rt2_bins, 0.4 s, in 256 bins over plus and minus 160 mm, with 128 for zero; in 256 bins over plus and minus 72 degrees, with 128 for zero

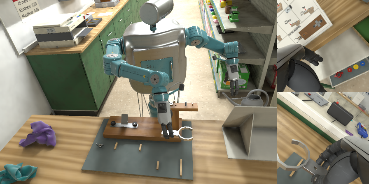R 695 -14 170, 4 15 -99, 97 -23 1, 21, tips 15 29 124, 24 65 125, 6 65 125. L 330 388 82, -13 0 -99, -99 0 13, 96, tips 15 12 123, 21 -106 124, 4 -106 125. Base. Camera 1286 -90 812, -81 -4 -58, 5 99 -13

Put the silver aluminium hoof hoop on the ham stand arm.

0 84 167 164 128 127 129 240 128 128 128 128 128 128 128 128 128 128 128 128 128 128 128 0 128 128 128 128 128 128 128 128 128 128 128 128
